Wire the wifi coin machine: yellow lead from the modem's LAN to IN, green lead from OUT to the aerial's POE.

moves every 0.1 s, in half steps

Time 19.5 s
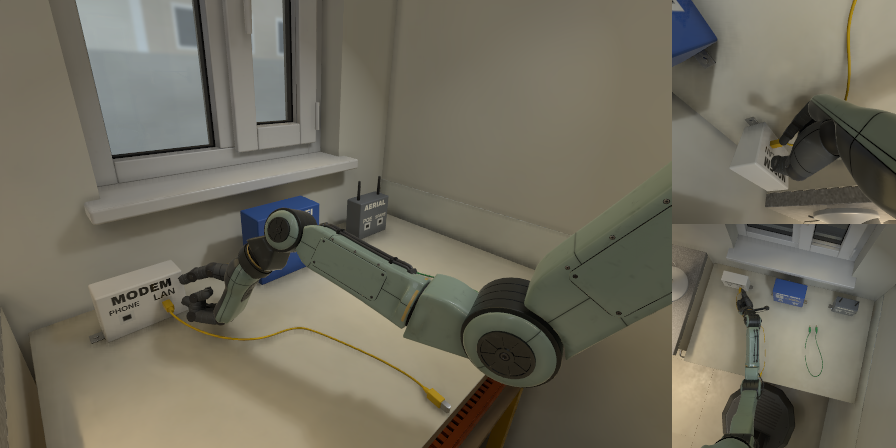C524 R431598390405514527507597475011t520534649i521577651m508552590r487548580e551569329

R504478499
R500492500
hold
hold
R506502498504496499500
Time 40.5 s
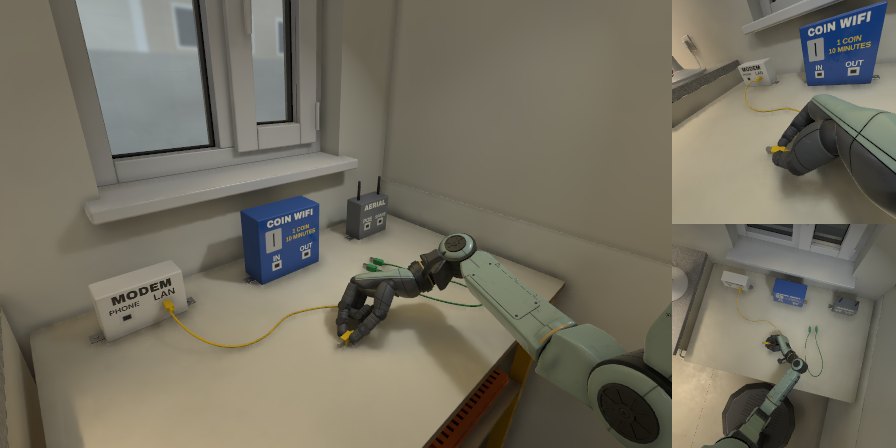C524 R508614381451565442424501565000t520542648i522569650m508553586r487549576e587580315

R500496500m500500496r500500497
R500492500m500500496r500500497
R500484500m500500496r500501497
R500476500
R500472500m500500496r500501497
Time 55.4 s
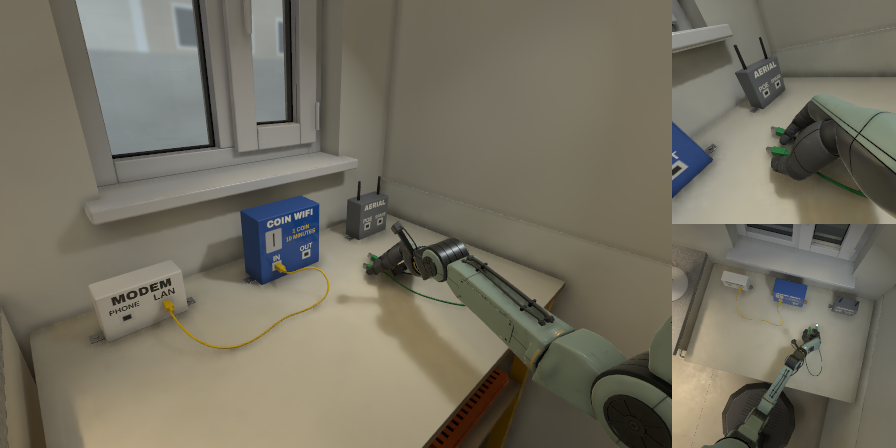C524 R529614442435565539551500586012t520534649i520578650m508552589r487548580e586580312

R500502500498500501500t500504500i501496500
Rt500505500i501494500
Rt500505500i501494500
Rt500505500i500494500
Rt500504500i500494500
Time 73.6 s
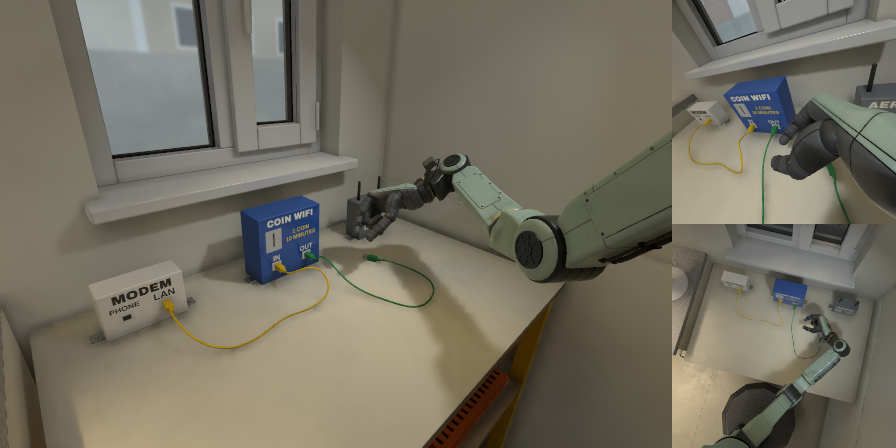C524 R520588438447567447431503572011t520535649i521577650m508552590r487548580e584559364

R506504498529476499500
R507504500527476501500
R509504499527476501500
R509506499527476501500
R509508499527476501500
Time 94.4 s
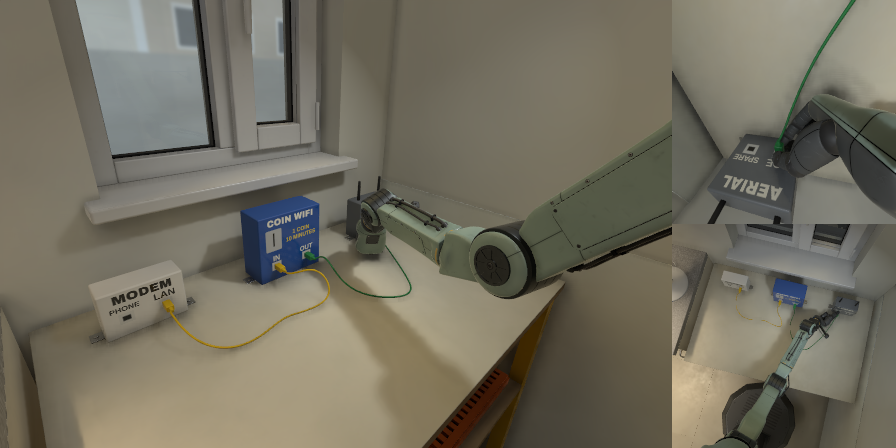C524 R530608487497512599501599488003t521542648i521574650m509554576r487552568e564560357

R500500490500498500500
R500500483500494500500
R501498477500492500500m500500502r500499502
R505496475500492500500t499497501i500501500m500499506r500498506
R504490478500492500500t499494501i500503500m500499505r500499506
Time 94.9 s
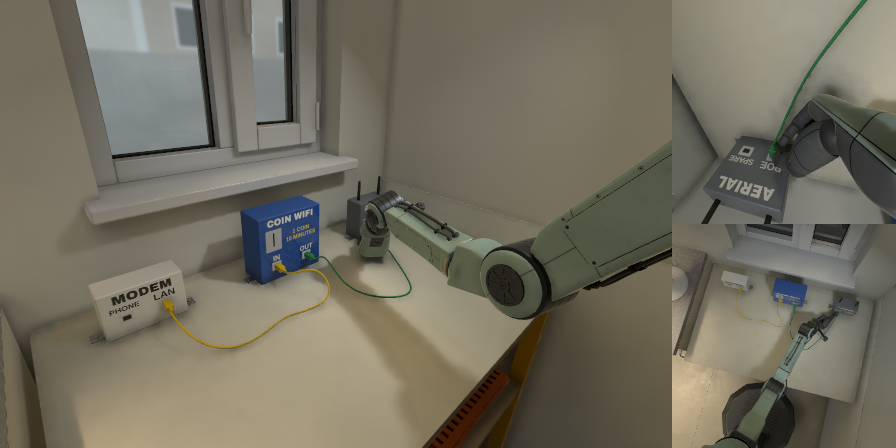C524 R531607481491512599502599488005t521540648i521575650m509553580r487550572e567564351

R503482483500492500500i499503500m499499508r500499507
R501466487500492500500t499496500m499501505r500499506
R501454487500492500500m500501504r500498505
R501452487503492501500m500500503
R502460489503494501500m500500503
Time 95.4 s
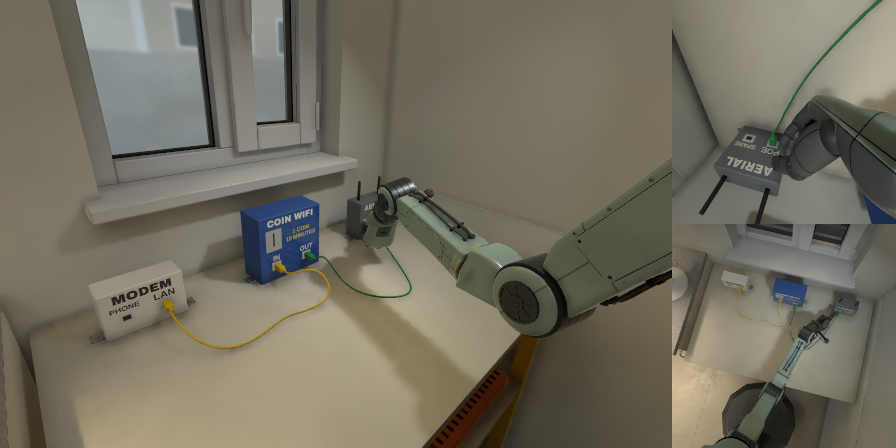C524 R531597477483512598502599489011t520535649i520578650m508553587r487548579e570568347

R501476494
R499494498500500500500m500500502
hold
hold
R504492492503500501500t500498500i500502500
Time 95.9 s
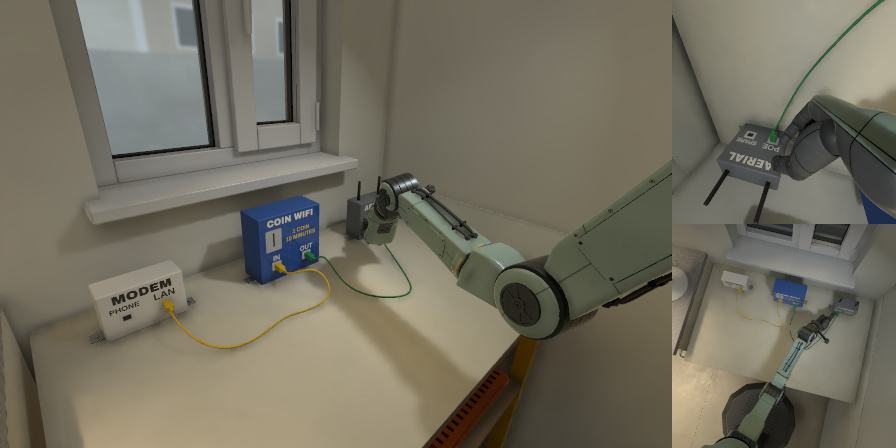C524 R531595476483511598502599489011t520535649i520578650m508553590r487548580e571568346

R509484484504500502500t500495500i500505500
R515474473508500504500t500492500i499508500
R521462461513500505500t500490500i499510500
R526454450516500506500
R528448446517500507500
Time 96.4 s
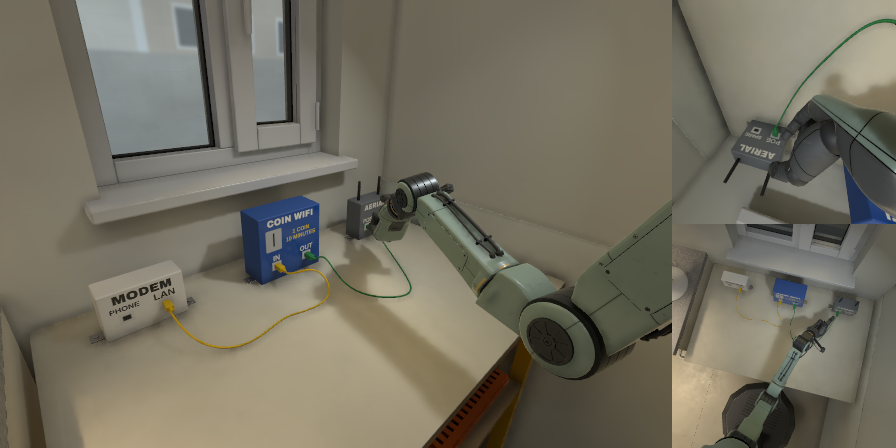C524 R536584466482501598498600499028t519524649i520589650m508553590r487548580e576574335

R526452450515502507500
R522460458513502505500
R516472470509500503500
R509484482506500501500
R504492492
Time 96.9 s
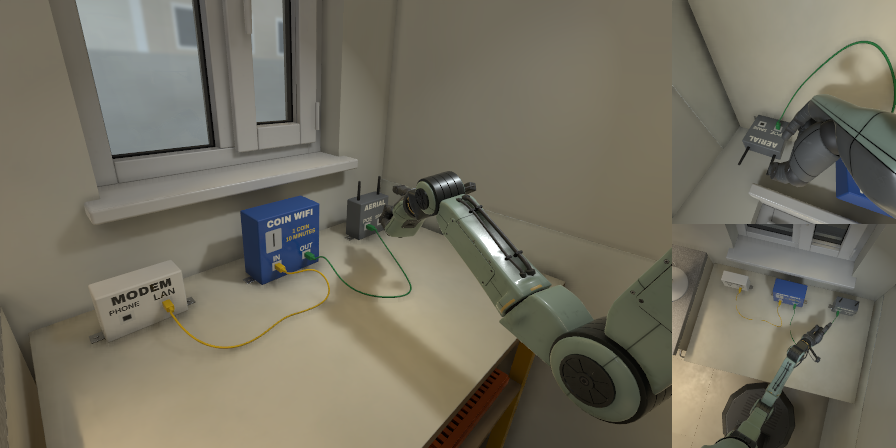C524 R541576457483492598494600507029t519523649i520590650m508553590r487548580e581578324

hold
hold
R500500500501500502500
hold
hold
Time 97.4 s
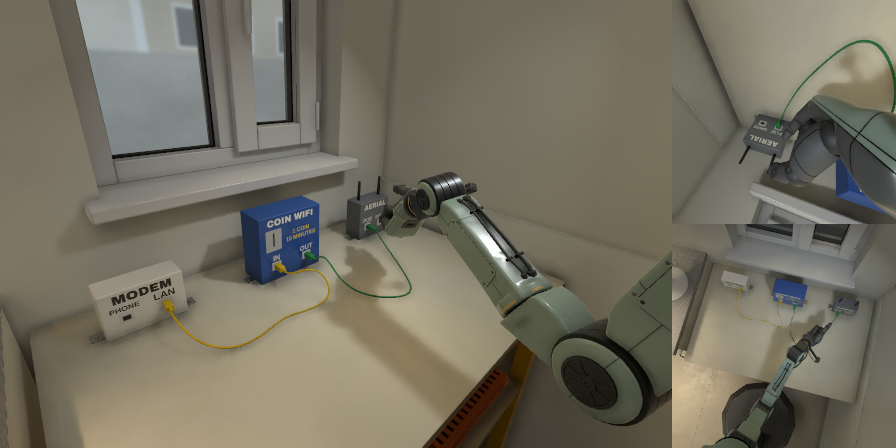C524 R541576457483491598493599508029t519523649i520590650m508553590r487548580e581578324

hold
hold
hold
hold
hold
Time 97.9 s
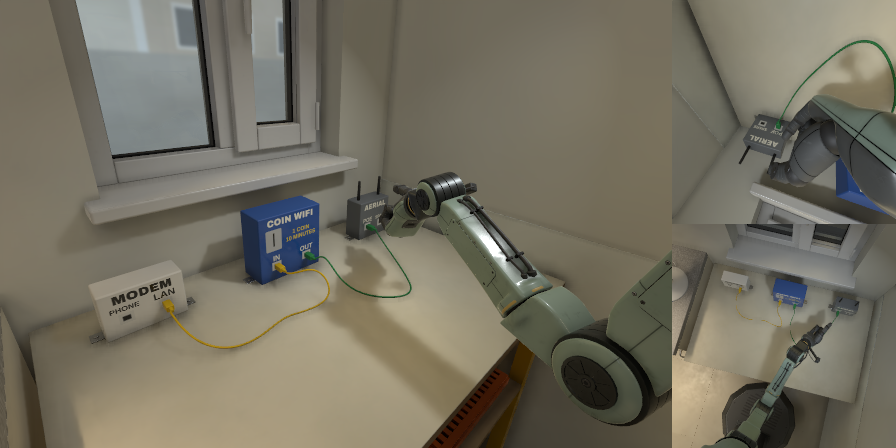C524 R541576457483491598494600508029t519523649i520590650m508553590r487548580e581578324

hold
hold
hold
hold
hold
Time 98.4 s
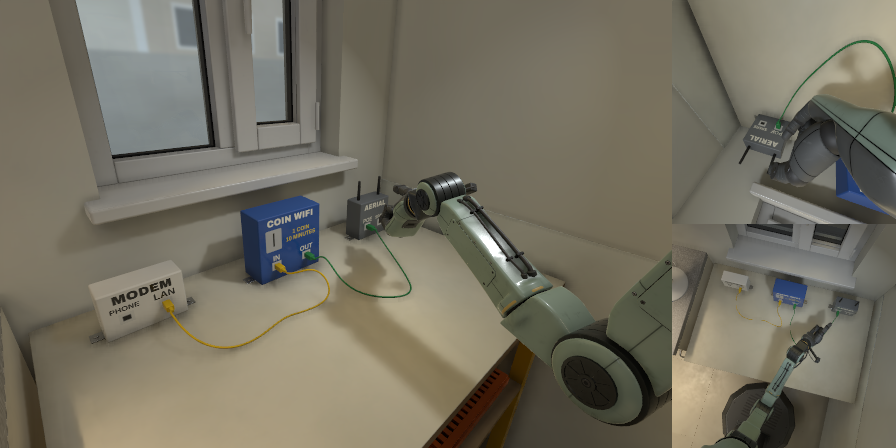C524 R541576457483491598494600508029t519523649i520590650m508553590r487548580e581578324

done
